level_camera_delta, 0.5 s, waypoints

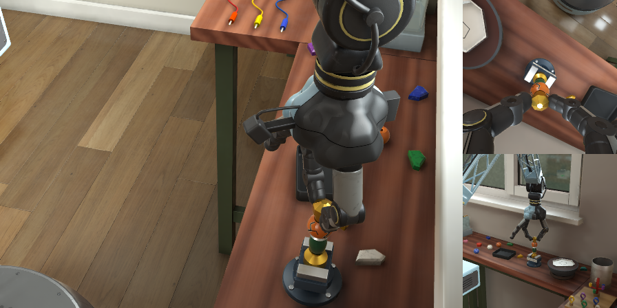R 112 529 489, 0 100 0, -24 0 97, 19, tips 0 -22 175, 30 115 165, 0 20 178, -30 114 165. Camera 688, 0 68 74, 100 0 0

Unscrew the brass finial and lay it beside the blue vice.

R500499499500389500485t500508497i500485510m500484495r500489508
